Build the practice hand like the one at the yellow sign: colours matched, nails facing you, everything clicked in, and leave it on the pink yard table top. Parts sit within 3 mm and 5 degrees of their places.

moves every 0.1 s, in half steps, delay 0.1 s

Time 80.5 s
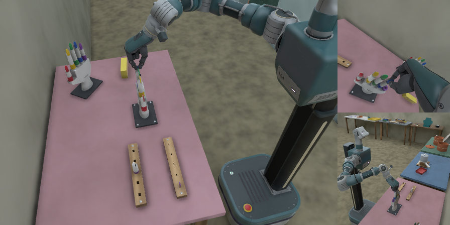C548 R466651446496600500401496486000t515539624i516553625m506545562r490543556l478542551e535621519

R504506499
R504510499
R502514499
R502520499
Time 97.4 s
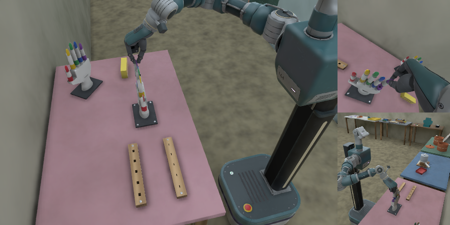C548 R465649452493600494401493487000t516541624i516554625m507545562r490543556l478542551e540621524

R503508497
hold
R502504499
hold
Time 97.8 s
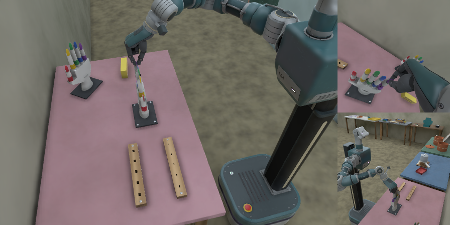C548 R465650452493600494401493487000t516541624i516554625m507545562r490543556l478542551e540621524

R503502500
R504500499
hold
hold
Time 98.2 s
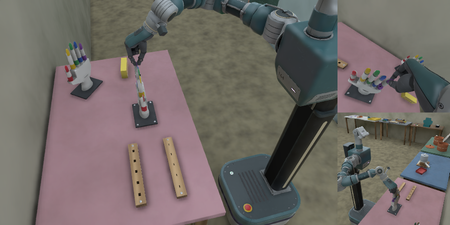C548 R465651452493600494401493487000t516541624i516554625m507545562r490543556l478542551e540622525

hold
hold
Rt502513496
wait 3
R503500497
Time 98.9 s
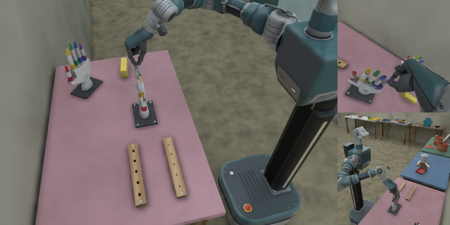C548 R465651452493600494401493487000t515541625i516554625m507545562r490543556l478542551e540622525

R503504497504500502500
R505510496508500504500
R505512496507500502500
R503510497
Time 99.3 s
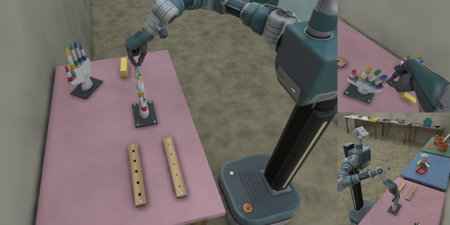C548 R465652452492600498401492486000t515541625i516554625m507545562r490543556l478542551e540622524

R503510500
R503510500
R503512497
R503510497
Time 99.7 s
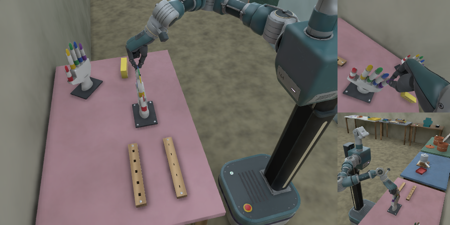C548 R465655452492600498401492486000t515541625i516554625m507545562r490543556l478542551e540623524

R503512497
R503510500
R504508499
R502498499
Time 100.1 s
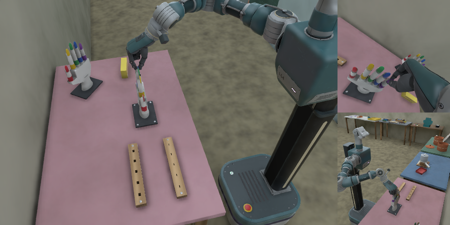C548 R466656452492600498401491486000t515541625i516554625m507545562r490543556l478542551e540623524

hold
hold
hold
hold
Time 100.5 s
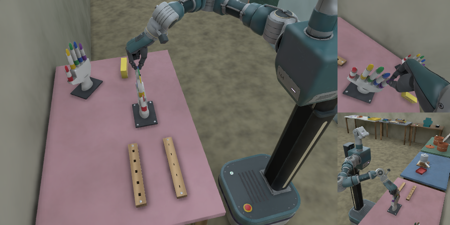C548 R465656452492600498401492486000t515541625i516554625m507545562r490543556l478542551e540623524

hold
R504502499
R504506499
R502510499
R502514499
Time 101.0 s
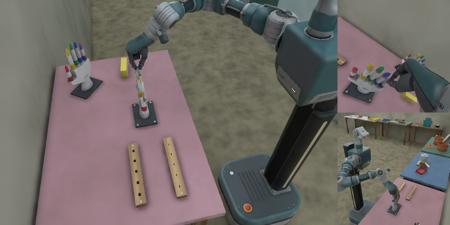C548 R466656452492600498401492486000t515541625i516554625m507545562r490543556l478542551e540623524

R502518499
R502522499502500499500
R502526499
R502532499
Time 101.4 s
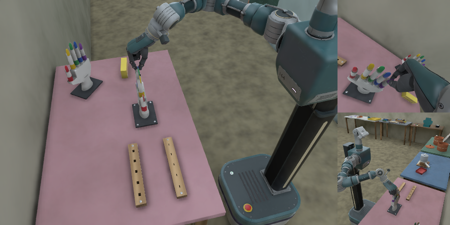C548 R466657452491600498401491486000t515541625i516554625m507545562r490543556l478542551e540624524

R501534502t501514495
R501538502
R501544502
R497502500502500499500
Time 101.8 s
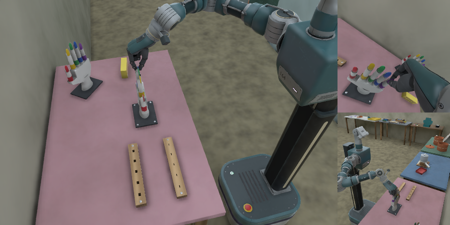C548 R466657452490599497401490486000t515541625i516554625m507545562r490543556l478542551e541624525

R497502500502500496500
R497502500
Ri502489496
hold
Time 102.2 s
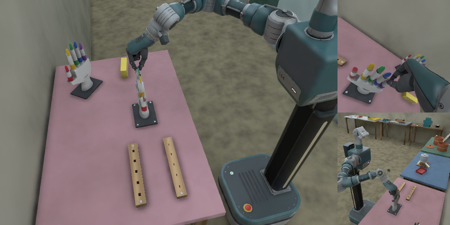C548 R465657452491600498401491486000t515541625i516554625m507545562r490543556l478542551e540624524

hold
R503496500502500499500
R503492500
R502490499
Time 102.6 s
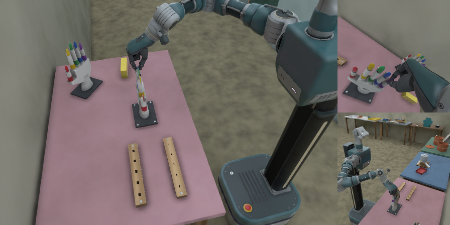C548 R466657452492600498401492486000t515541625i517555626m507545562r490543556l478542551e540624524

hold
hold
R502494499t501507498i501494498
Rt500501500i500499500
R503498500t500499500i500501500
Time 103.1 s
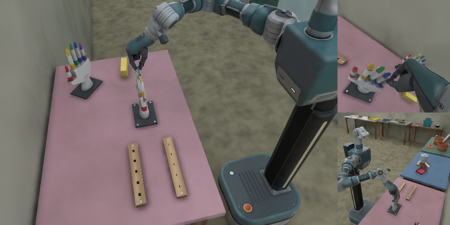C548 R466657452492600499401492486000t515541625i517555626m507545562r490543556l478542551e540624524

Rt500499500i500502500
R502500499t500499499i500502499
R502496499t500498500i500503500
R503488497t500492500i499508500m500499504r500498503l500499503
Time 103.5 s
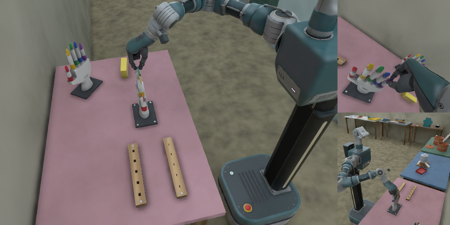C548 R465656453492600498401492486000t515538625i517557626m507545562r490543556l478542551e540624524

R503480497t500487500i499512500r500497504
R503468497t500483500i499516500m500499507r500498507l501498506
R507456499t500483500i499516500
R523444502i499510500m499500506r500500504l500500503
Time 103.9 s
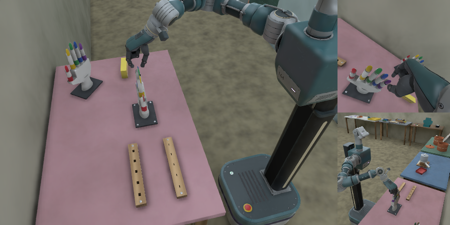C548 R465653452492600498401492486016t515526625i516570626m507544567r490540561l478540555e540623524

R541438506t500494499m499500505l500500502
R570444513r500500502
R592456518e545486536
R595472518l501500501e549490538
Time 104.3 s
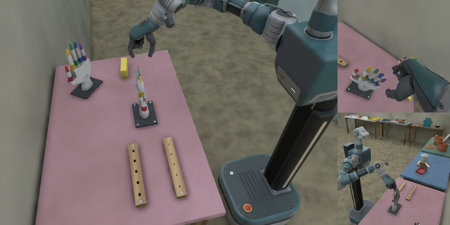C548 R473641454492600498401492486032t515515624i515579626m506543574r490540565l478539558e542620526

R581484517e545496533
R558494512
R542498507
R527498501502500499500
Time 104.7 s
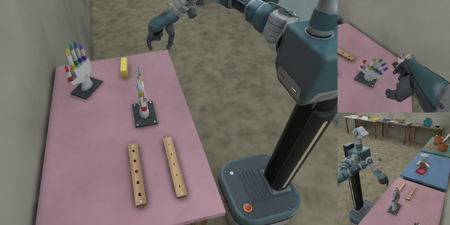C548 R489637457491600498401491486032t515514624i515579626m506543574r490540566l479539559e551618532

R517498499
R509498498
hold
hold
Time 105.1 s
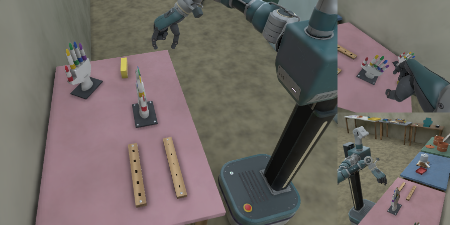C548 R492637458492600499401492486032t515514624i515579626m506543574r490540566l479539559e552618533

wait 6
R504500499
hold
hold
hold
hold
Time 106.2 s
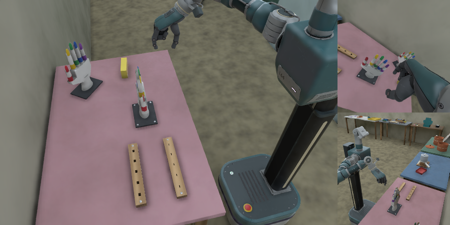C548 R492637458492600499401492486032t515514624i515579626m506543574r490540566l479539559e553619534

hold
hold
hold
hold
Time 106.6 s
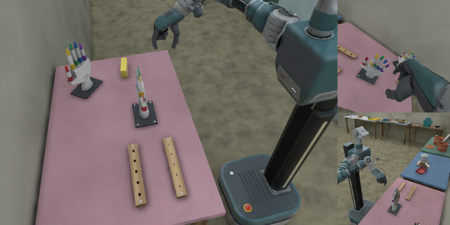C548 R492637458492600499401492486032t515514624i515579626m506543574r490540566l479539559e553619534

done
